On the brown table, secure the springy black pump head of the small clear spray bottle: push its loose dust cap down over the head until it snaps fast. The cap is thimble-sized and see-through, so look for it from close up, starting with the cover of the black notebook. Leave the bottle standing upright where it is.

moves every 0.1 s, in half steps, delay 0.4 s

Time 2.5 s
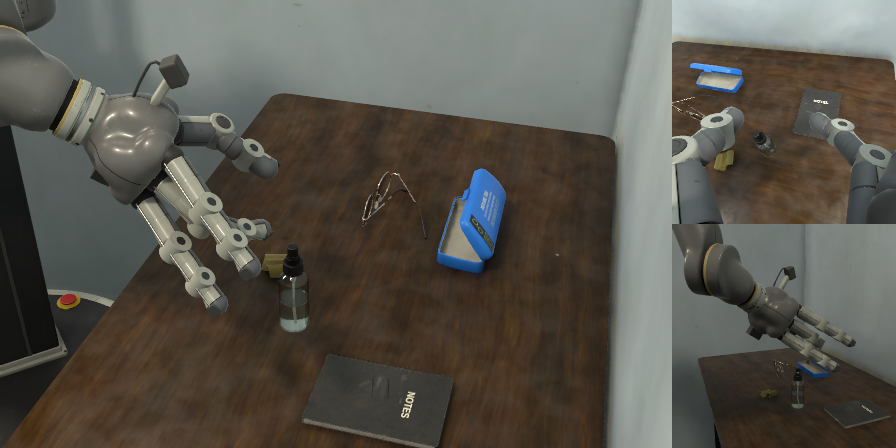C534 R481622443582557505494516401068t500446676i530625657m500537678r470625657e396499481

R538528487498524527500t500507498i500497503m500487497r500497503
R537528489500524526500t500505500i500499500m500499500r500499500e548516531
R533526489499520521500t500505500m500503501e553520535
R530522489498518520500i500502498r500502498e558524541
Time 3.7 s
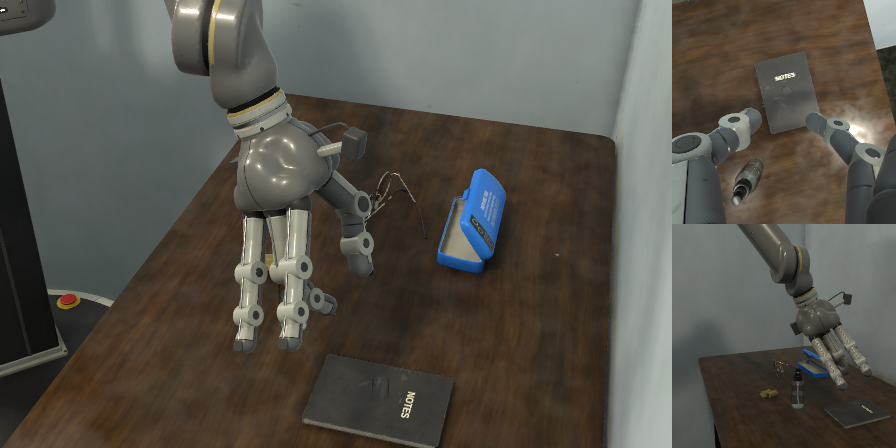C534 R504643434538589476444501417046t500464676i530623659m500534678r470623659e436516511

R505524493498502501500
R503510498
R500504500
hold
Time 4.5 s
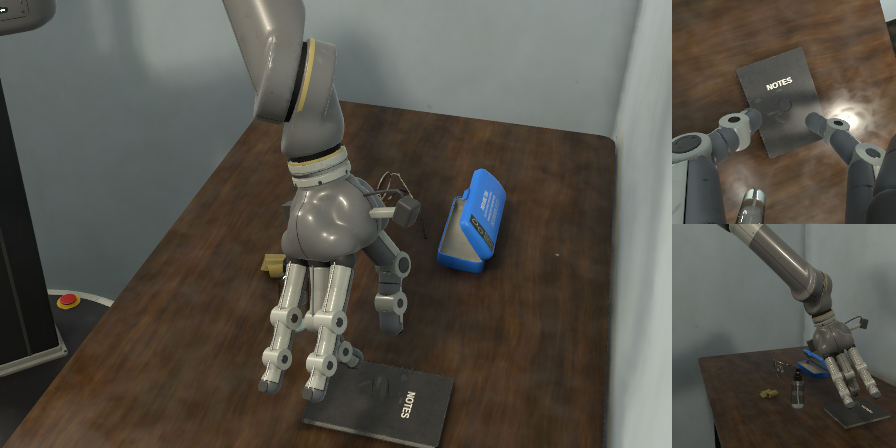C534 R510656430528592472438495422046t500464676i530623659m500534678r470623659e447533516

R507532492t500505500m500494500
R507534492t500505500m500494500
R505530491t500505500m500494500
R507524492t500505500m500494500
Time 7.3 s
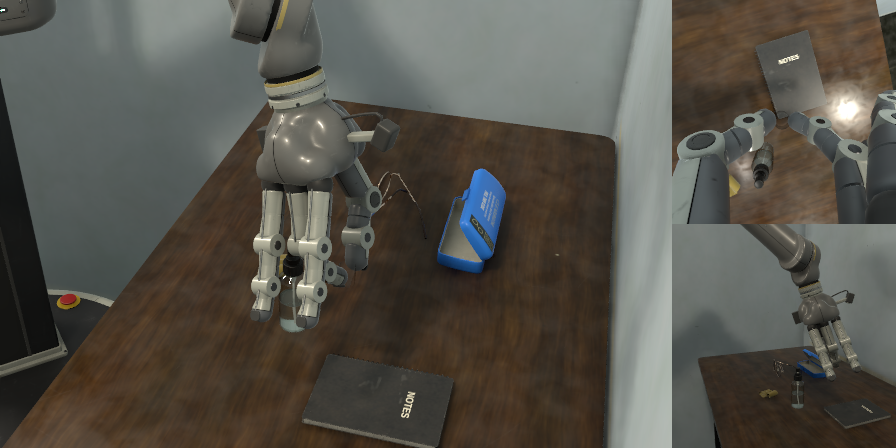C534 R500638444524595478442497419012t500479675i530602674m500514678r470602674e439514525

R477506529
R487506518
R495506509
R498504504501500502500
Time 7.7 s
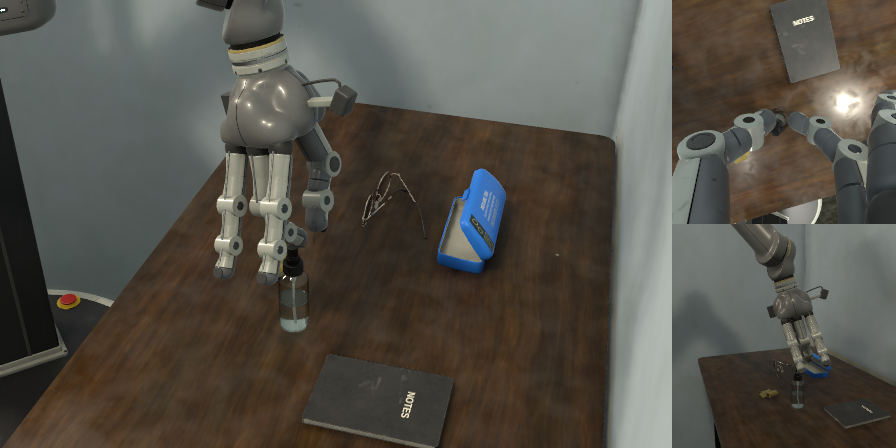C534 R491637456522596481443497418012t500479675i530602674m500514678r470602674e433506531

hold
R499502498
hold
hold
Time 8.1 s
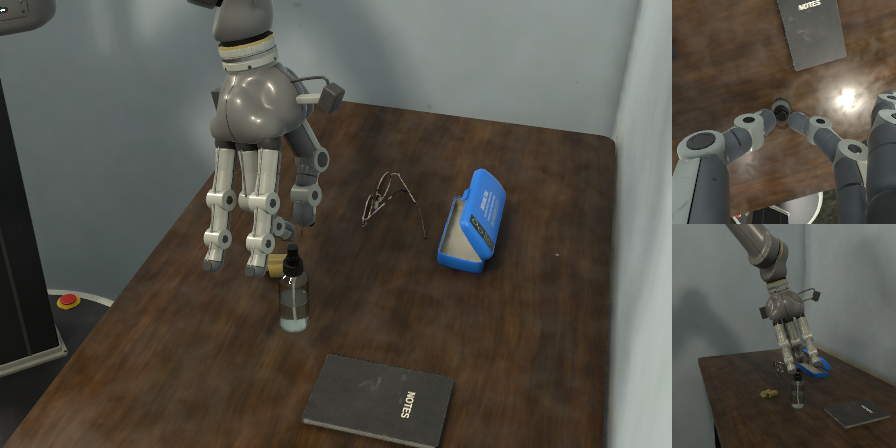C534 R489638459522596481443497418012t500479675i530602674m500514678r470602674e433505532

hold
R500504500
R500512500497498500500
R500516500
R500518500
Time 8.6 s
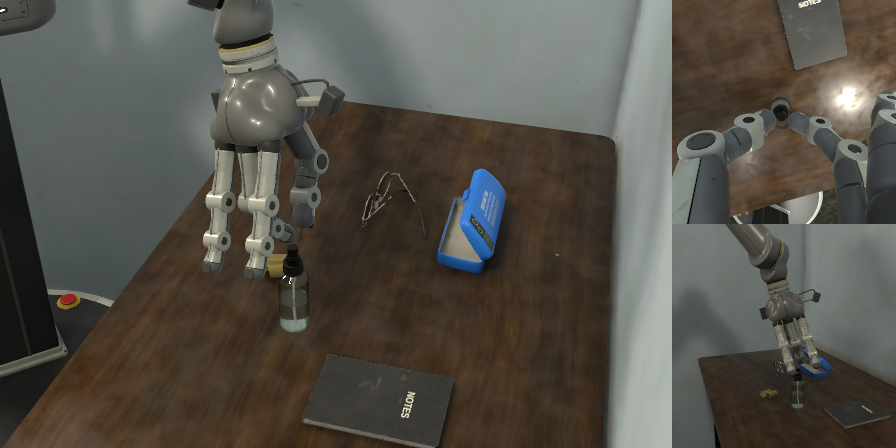C534 R489638459521596482443497418012t500479675i530602674m500514678r470602674e433505532

R499518498
R500516500
R500512500
R500508500
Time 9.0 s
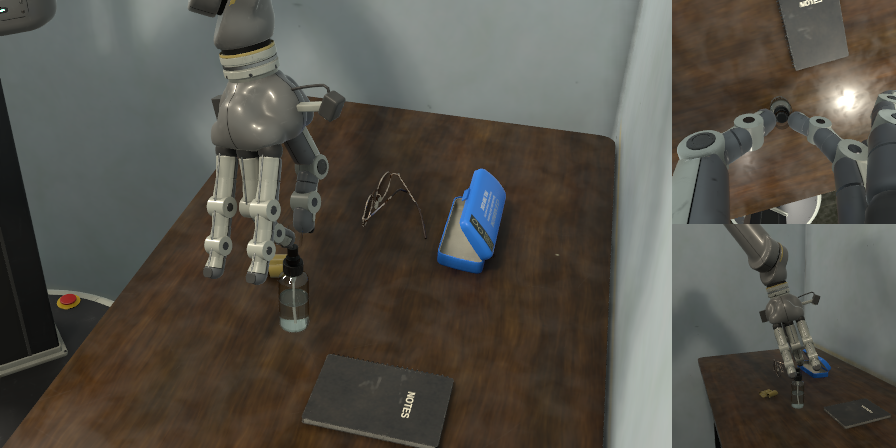C534 R489641459522596481444496417012t500479675i530602674m500514678r470602674e434507531

R499504498
R498504501
R498504504496500495500
R498502504491500489500e485484494
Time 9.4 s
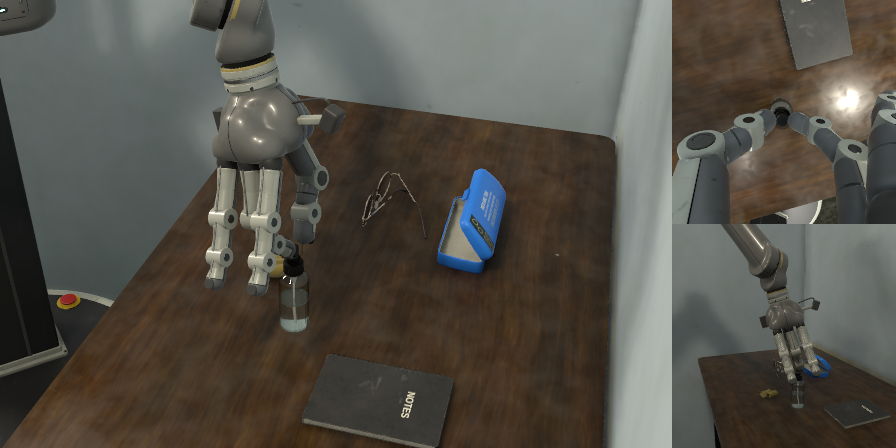C534 R489644459522596481444496417012t500479675i530602674m500514678r470602674e435508530

R497500502490500487500
R494500502491502489500
R496502501494502492500
hold
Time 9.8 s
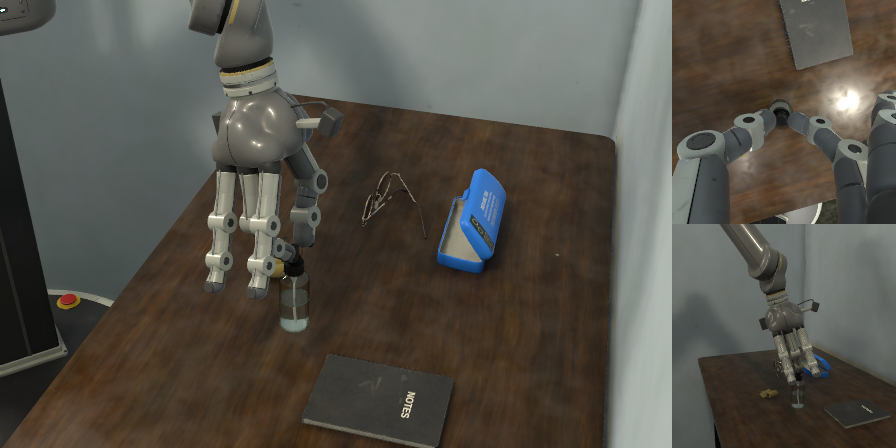C534 R489645459523595480444496417012t500479675i530602674m500514678r470602674e435508529

R500502500
R500500500
hold
hold
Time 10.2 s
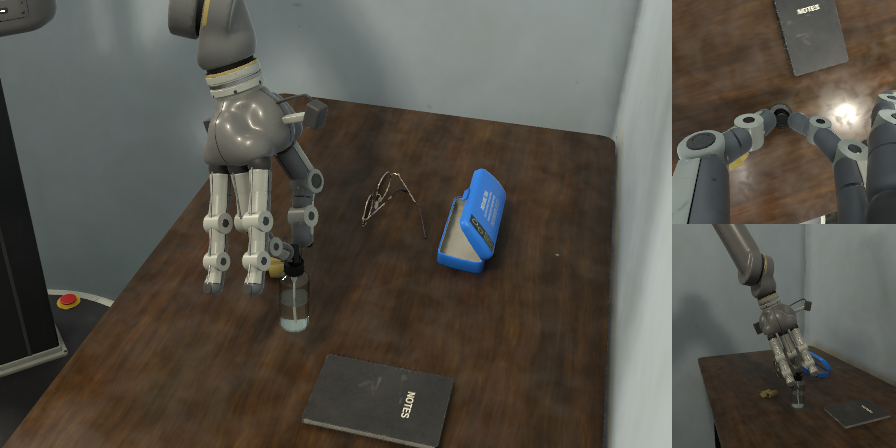C534 R488646459530591473443495418012t500479675i530602674m500514678r470602674e430503524

R500506500
R500510500
R500514500
R500518500
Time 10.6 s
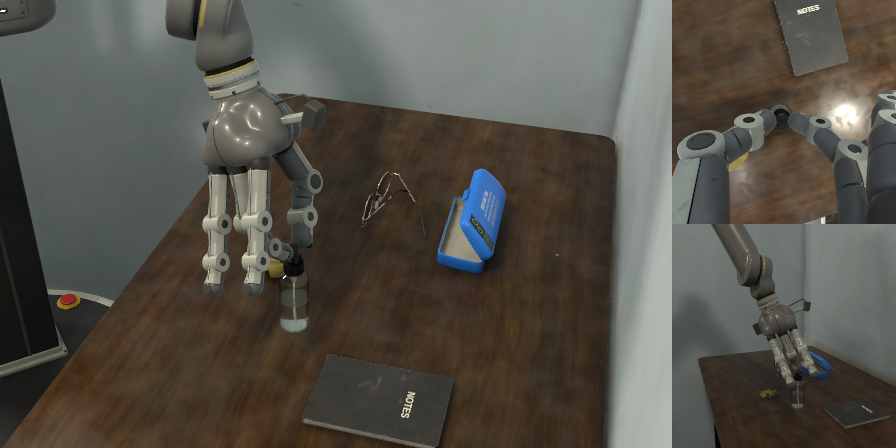C534 R488646459530591473443495418012t500479675i530602674m500515678r470602674e430503524

R500520500
R500522503
R498522501
hold
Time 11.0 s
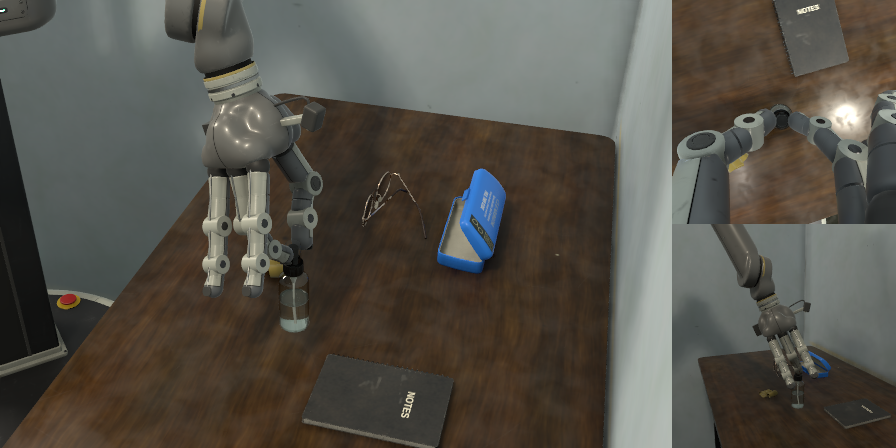C534 R488646459531591473443495418012t500479675i530602674m500515678r470602674e429503522

hold
hold
R501498502
R501488502
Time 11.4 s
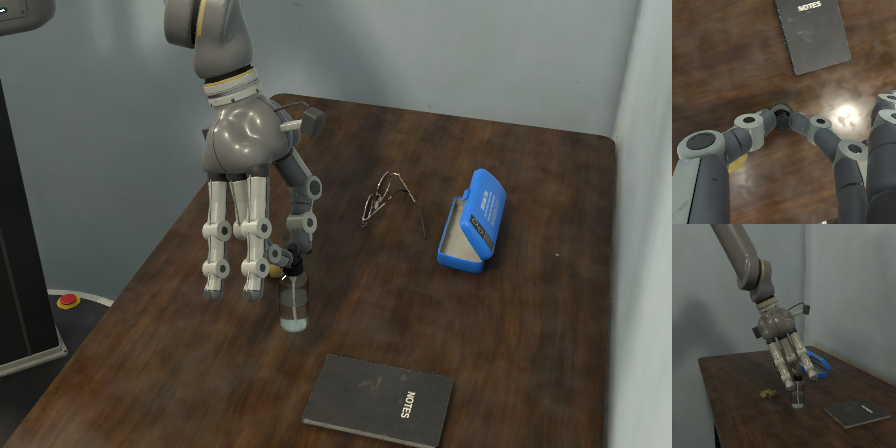C534 R488649459531591473443495418011t500479675i530602674m500514678r470602674e430504520

R500484500
R499484498
R500490500
hold
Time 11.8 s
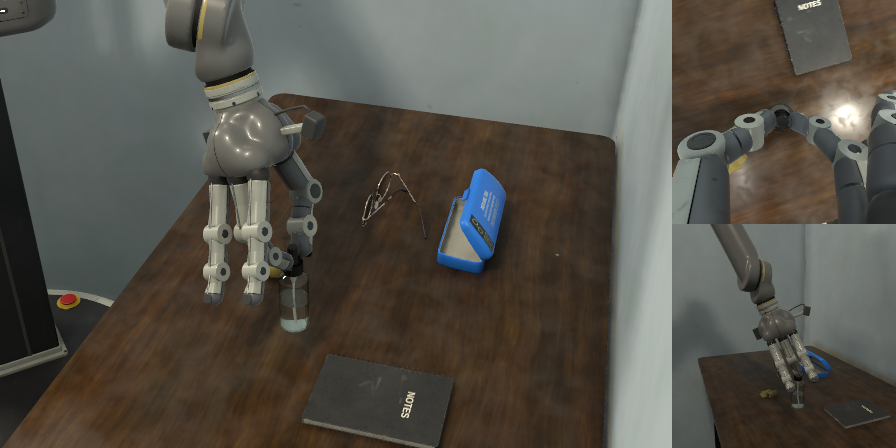C534 R488648459530591473443495418010t500480675i530602674m500514677r470602674e430504522

hold
R499500498
hold
hold
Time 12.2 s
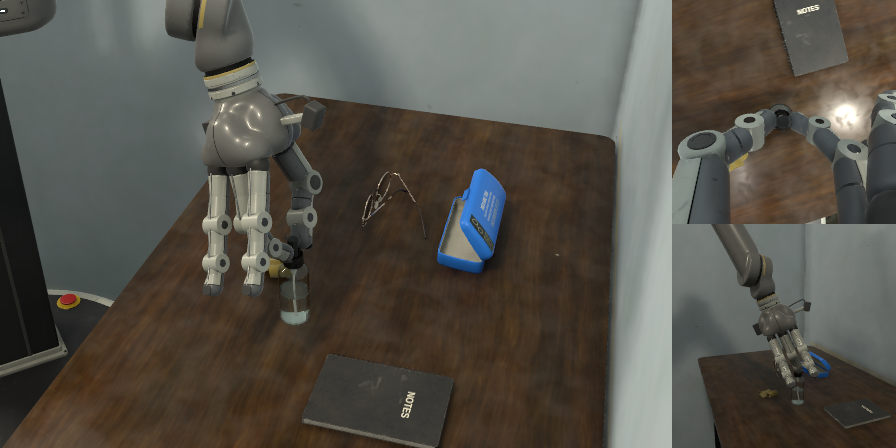C534 R488646459531591473443495418010t500480675i530602674m500514678r470602674e430503524

hold
R500508500
R500514500
R500512500
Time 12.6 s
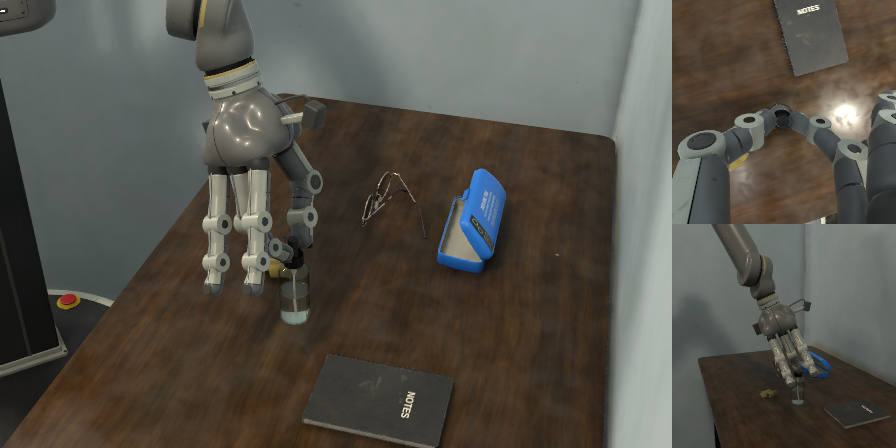C534 R488646459530591473443495418011t500480675i530602674m500515678r470602674e430503524

hold
hold
hold
hold
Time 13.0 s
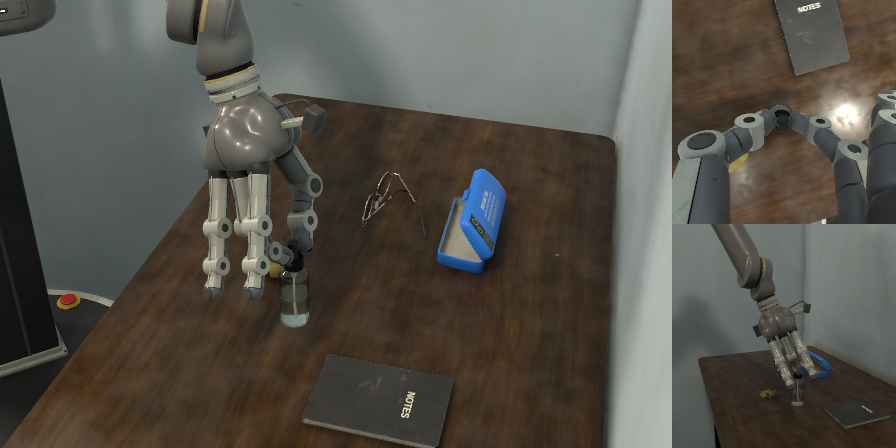C534 R488648459530591473443495418011t500480675i530602674m500515678r470602674e430504522

Rt500515494i500505497m500476489r500505497
Rt500505498i500502499m500491497r500502499
Rt500499500i500499500m500501500r500499500
Rt500498500i500499501m500502500r500499501
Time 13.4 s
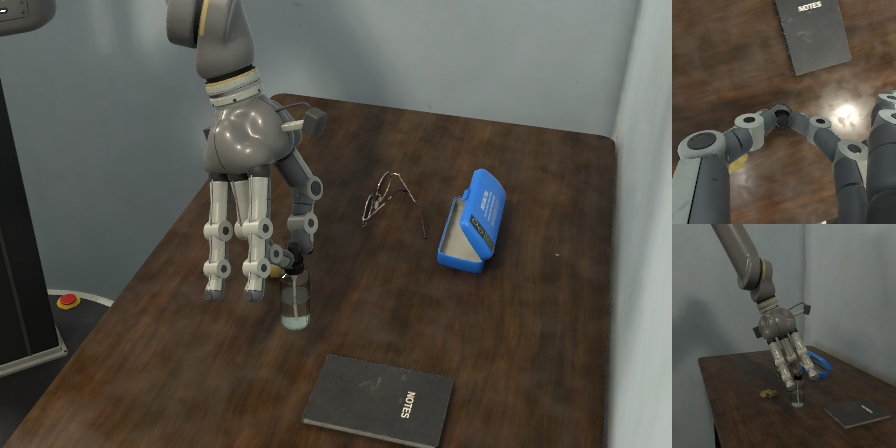C534 R488648459530591473443495418011t500480675i530602674m500515678r470602674e430504522

Rt500497500m500502500
Rt500496500m500503499
Rt500487500i500510493m500514499r500510493
Rt500487500i500516489m500514499r500516489
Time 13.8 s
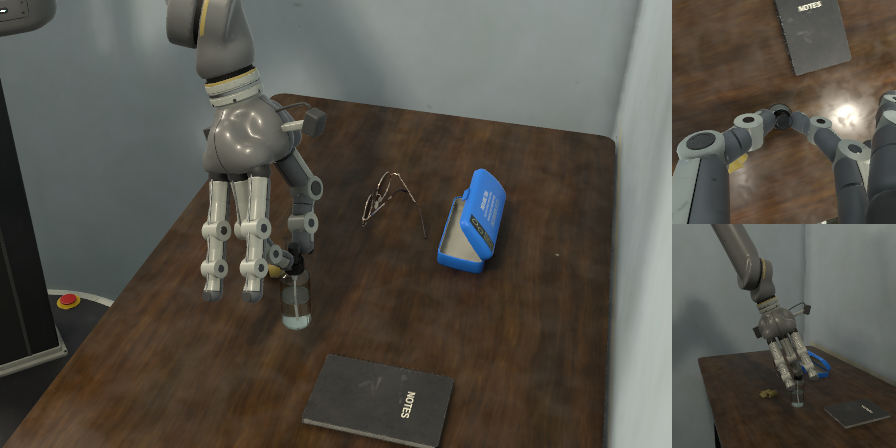C534 R488648459530591473443495418014t500478676i530603673m500516679r470603673e430504522

Rt500491500i500515489r500515489
Rt500498500i500511491m500504500r500511491
R500498500i500507494r500507494
R500488500i500505495r500505495
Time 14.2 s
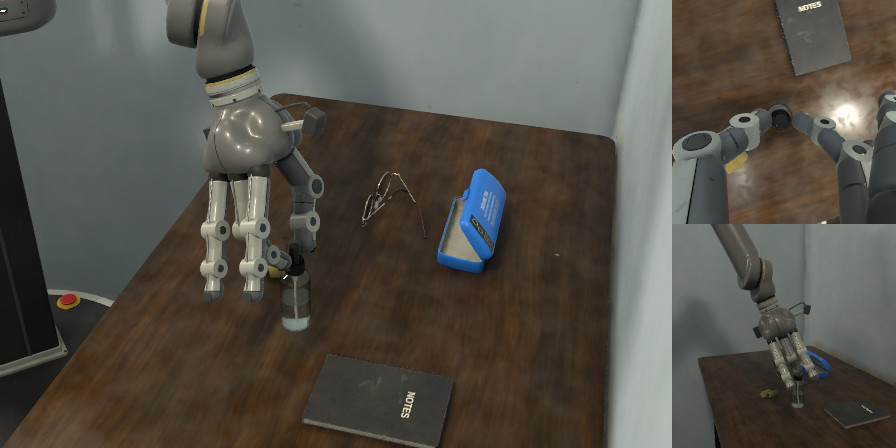C534 R488648459530591473443495418032t500470676i530608670m500525678r470608670e430504522

R498476501
R495456504i500502498r500502498
R492438506
R487426510
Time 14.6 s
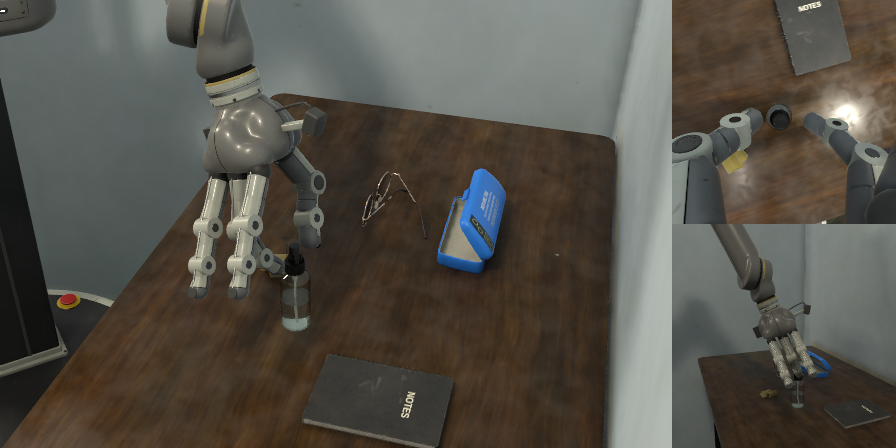C534 R488647459530591473443495418043t500465676i530622659m500532678r470622659e430504523

R484428512
R486444511
R489466509500500503500
R497484502
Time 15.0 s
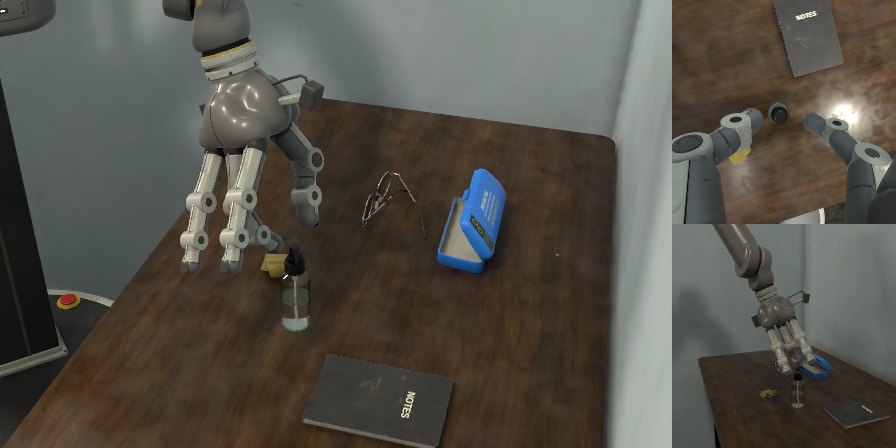C534 R487636460531591473443495418043t500465676i530625657m500532678r470625657e425497532

hold
hold
hold
R502504499t500504500m500496500
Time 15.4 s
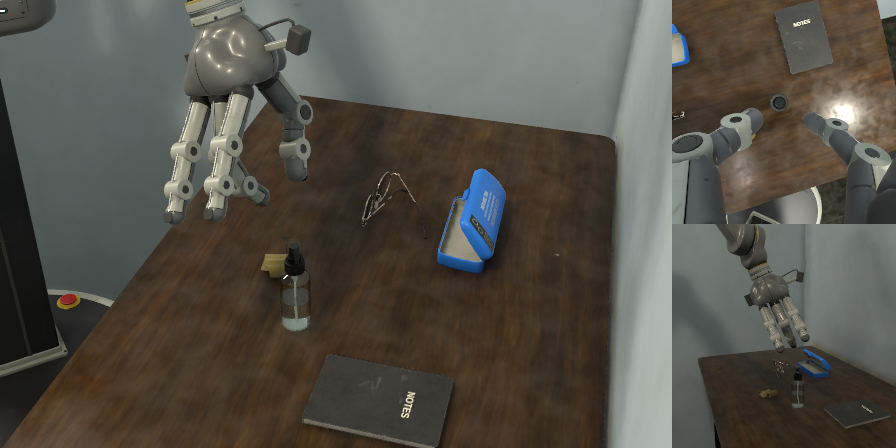C534 R484625463530591473443495418043t500465676i530625657m500532678r470625657e421493538

R505510496t500505500
R509518495t500505500m500496500
R512524493t500505500m500496500
R512528493t500505500m500496500
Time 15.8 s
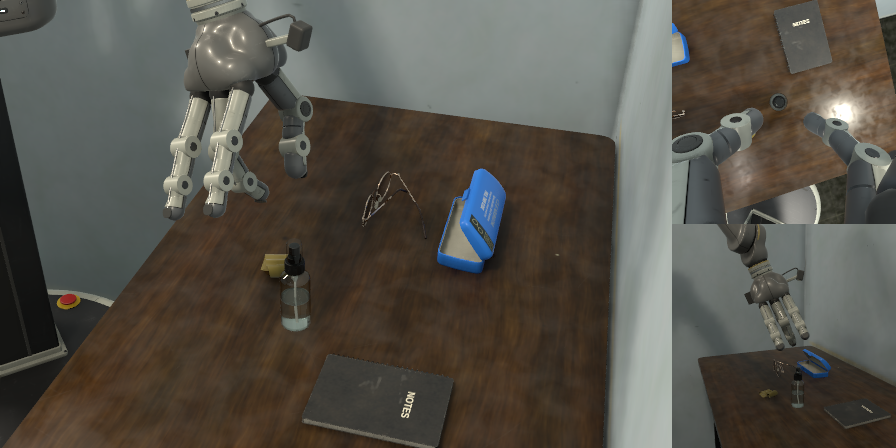C534 R484625463530592473443495418043t500465676i530625657m500532678r470625657e421494538

R511528494t500505500m500496500
R510528497t500505500m500496500
R505528496t500505500m500496500
R503524498t500505500m500496500
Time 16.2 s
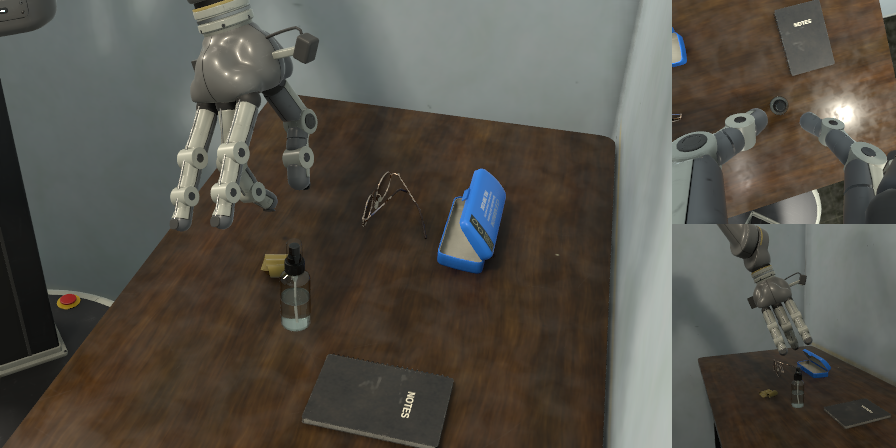C534 R486630461530592473443494418031t500471676i530625657m500526678r470625657e425497536

R502522499t500505500m500496500
R502518499t500505500m500496500
R502514499t500505500m500496500
R502508499t500504500m500496500
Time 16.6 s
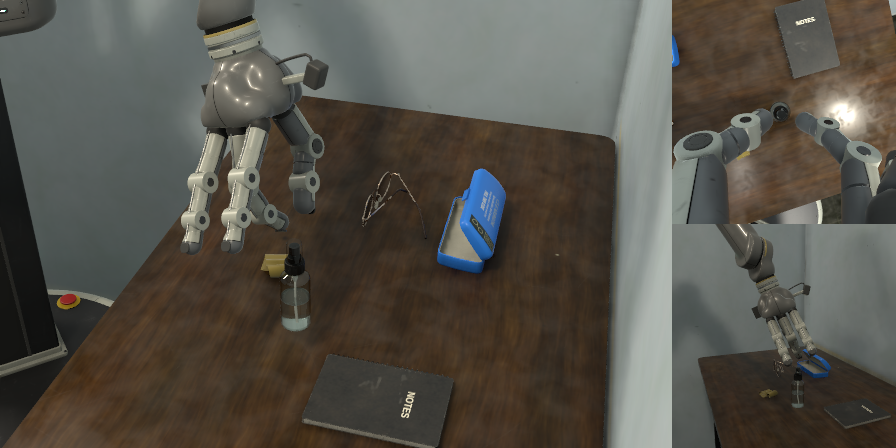C534 R488636460530592473443494418022t500476676i530625657m500522678r470625657e427500533

R501504502t500504500m500496500
Rt500504500m500496500
Rt500504500m500496500
Rt500504500m500496500
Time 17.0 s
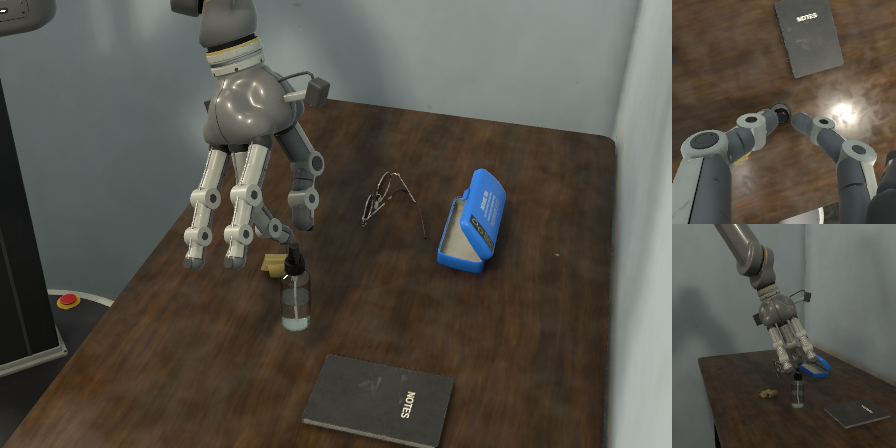C534 R489640460530592473443495418010t500483676i530625657m500517678r470625657e429502530

Rt500504500m500496500
R499500498m500496500
R499504498t500502499m500497499
R499508498t500508496i500496504m500487494r500496504
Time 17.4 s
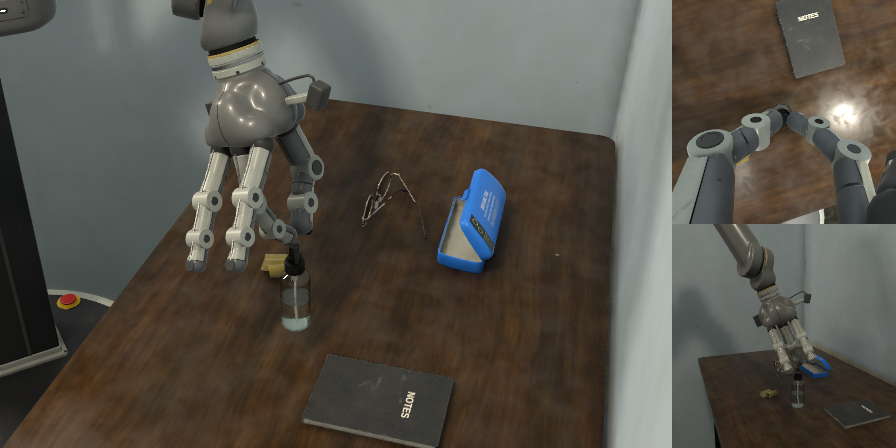C534 R489640460530592473443495418001t500487676i530625657m500512678r470625657e429502530

R500510500t500504499i500493506m500494498r500493506
R501512502t500503499i500493506m500496499r500493506
R500516503t500509496i500492506m500486494r500492506
R501520502t500517492i500492506m500475488r500492506
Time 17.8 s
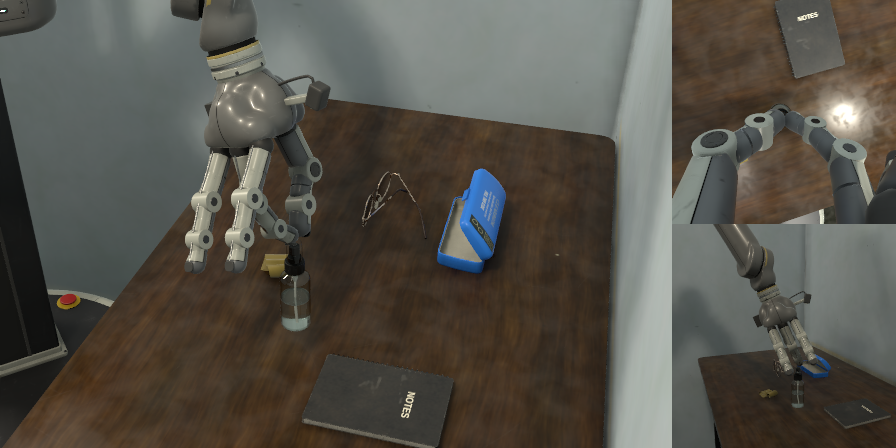C534 R489641460530592473443494418000t500489676i530625657m500510678r470625657e429502529

R501522502t500520490i500492506m500470484r500492506
R500524503i500492505m500471484r500492505
R500524503i500492505r500492505
Ri500492505r500492505
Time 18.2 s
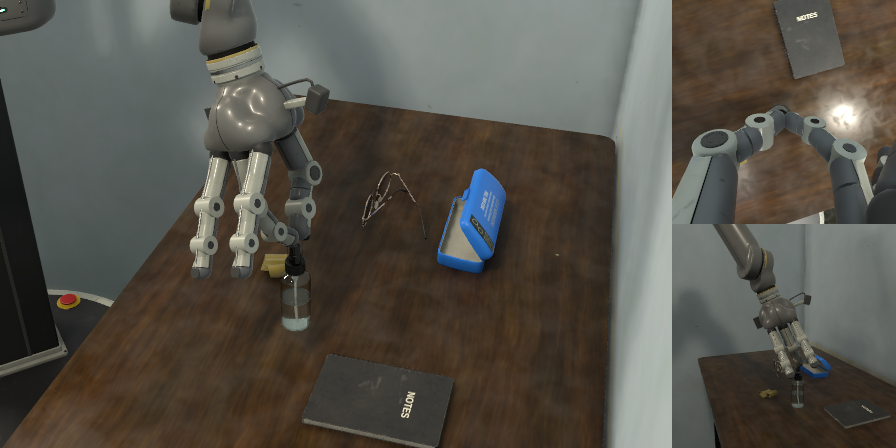C534 R489641460530591472443494418000t500490676i530617663m500509677r470617663e429502528

Rt500520490i500492505r500492505
R500524503
hold
Ri500499500r500499500
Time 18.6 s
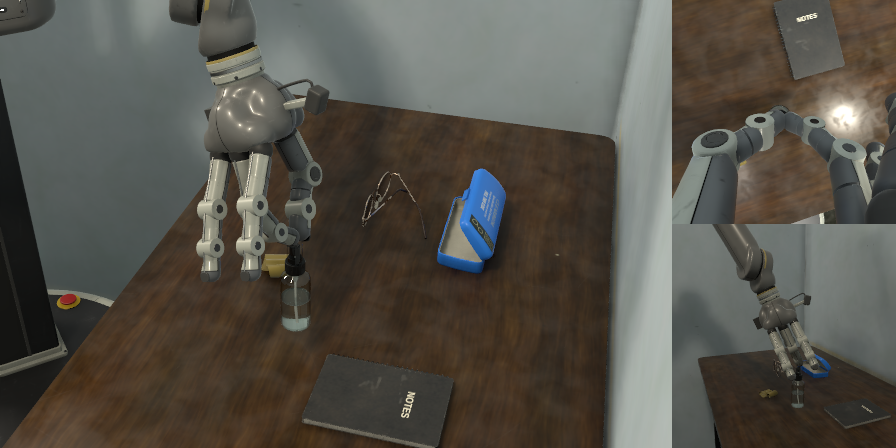C534 R489642459531591472443494418000t500490675i530606671m500507676r470606671e429502527

R501522504
R498516504i500499500r500499500
R498508504i500497501r500497501
R500498503
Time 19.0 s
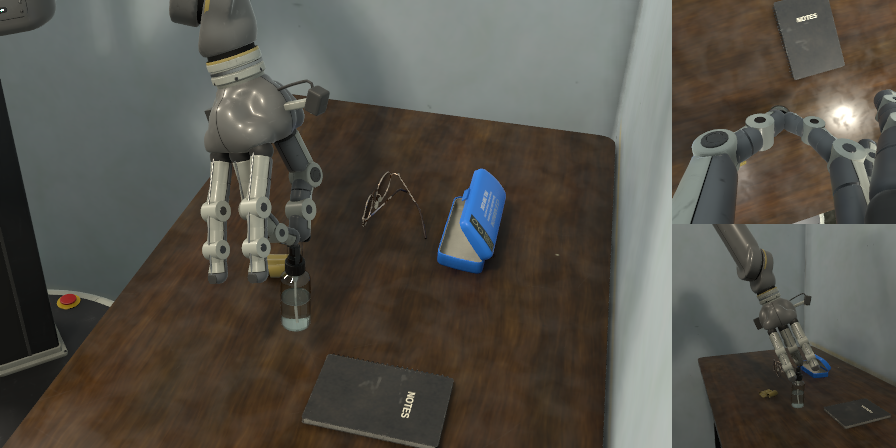C534 R489642459531591472443494418000t500490675i530599675m500507676r470599675e429502527

R500490503i500497501m500472485r500497501
R500490500
hold
hold
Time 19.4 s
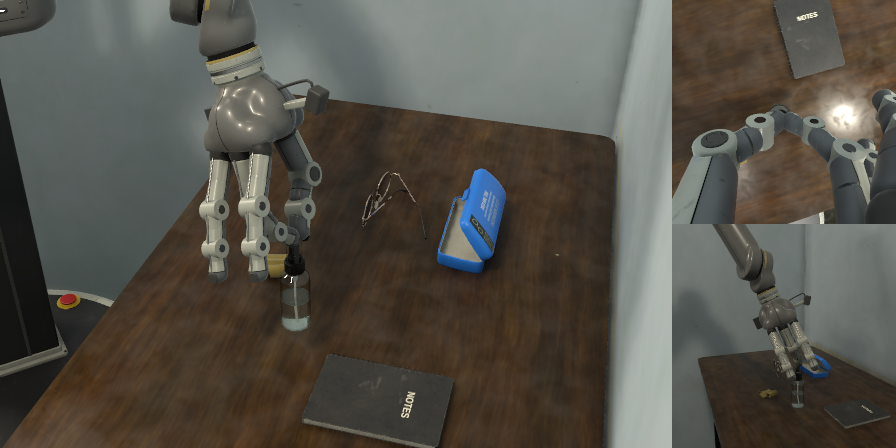C534 R489642460530591473443494418000t500490675i530597676m500507676r470597675e429502529

R500500500
Rt500518490
Rt500510494i500508496m500482490r500508496
Rt500492499i500520489m500504499r500520489
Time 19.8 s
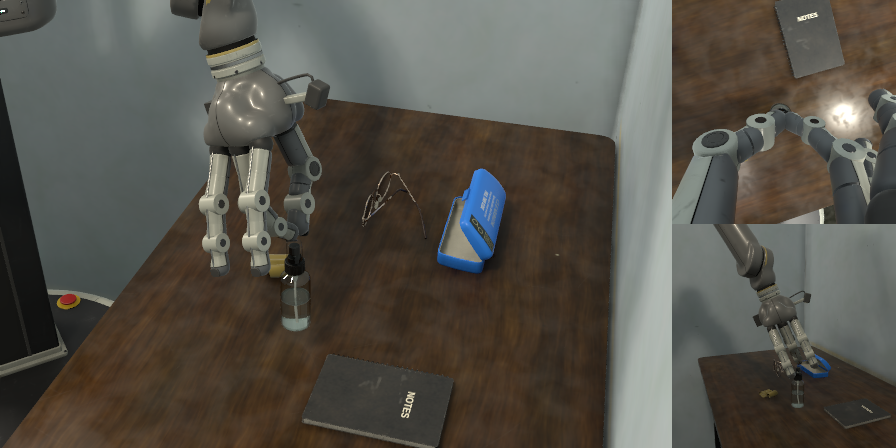C534 R489640460530592473443495418000t500491675i530594676m500508677r470594676e429502529

Rt500480500i500519489m500519501r500519489
Rt500480501i500519487m500521502r500519487
Ri500514489m500516502r500514489
Rt500493501
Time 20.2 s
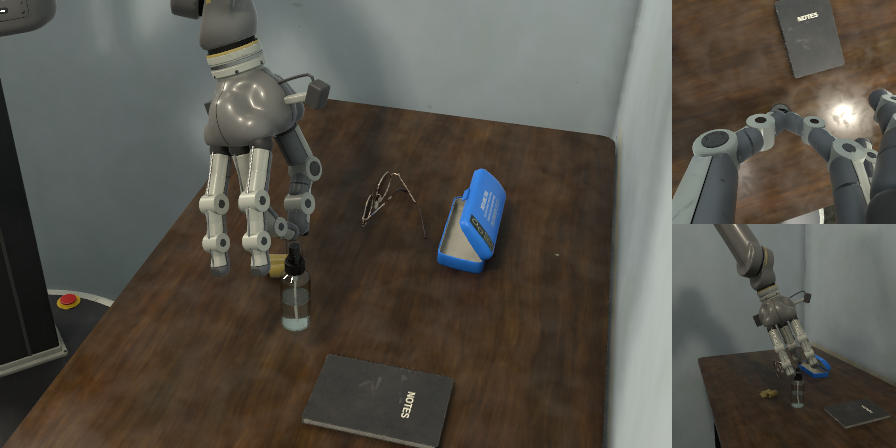C534 R489640460530592473443495418000t500491675i530596675m500508677r470596675e429501529

Rm500502500
hold
hold
R500506500t500501500m500499500
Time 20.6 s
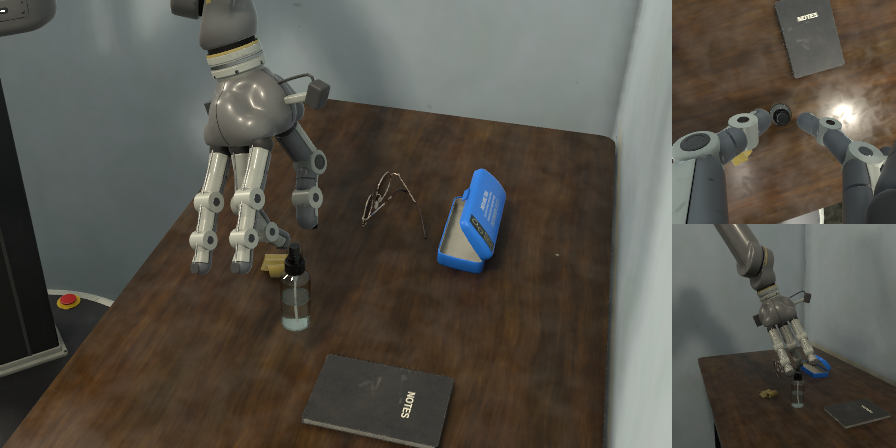C534 R489640460530592473443495418033t500471676i530622659m500527678r470622659e429501529

R500514500
R500524500
R500528503
R498526501
R500520500
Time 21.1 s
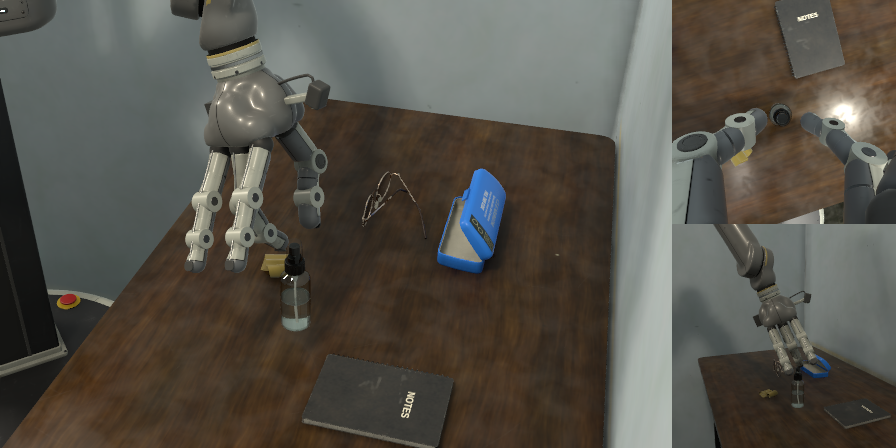C534 R489641460530592473443495418035t500470676i530624657m500528678r470625657e429502529

R500516500
R500514500
R500510500
R498506501
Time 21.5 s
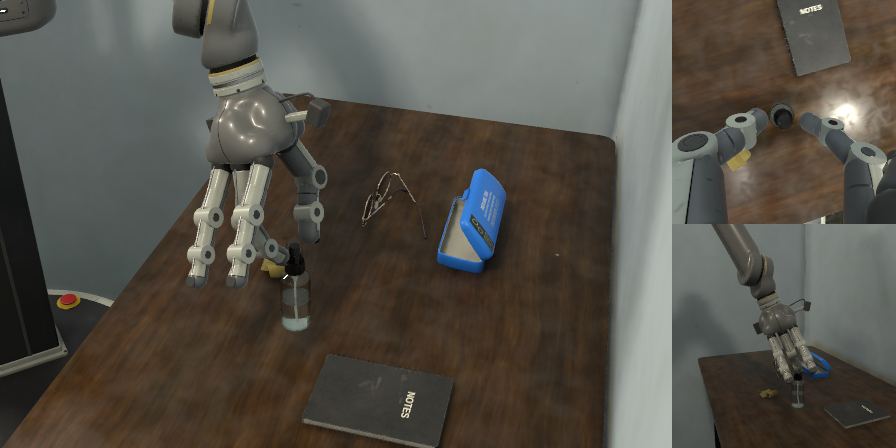C534 R489646460530592473443494418033t500471676i530624657m500527678r470625657e430504525

hold
hold
R500500500
hold
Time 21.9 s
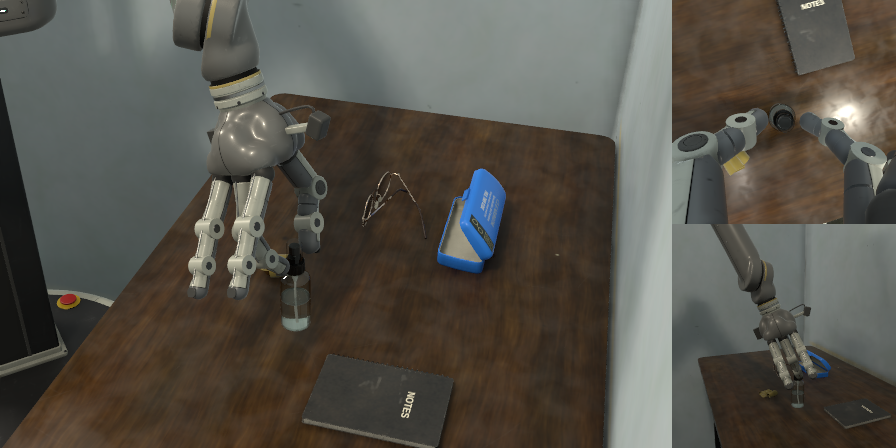C534 R489650460530592473443495418033t500471676i530624657m500527678r470625657e431505521

Rt500504500m500496500
Rt500505500
R500500500t500505500m500496500
Rt500505500m500496500
Rt500505500m500496500
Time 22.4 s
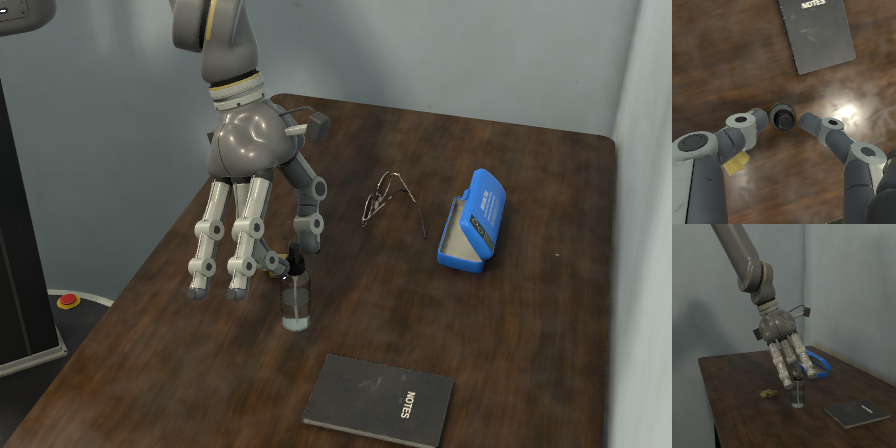C534 R489650460530592473443495418032t500471676i530624657m500527678r470625657e431505521

Rt500505500m500496500
Rt500505500m500496500
Rt500504498m500495498
Rt500504498i500496503m500493497r500496503
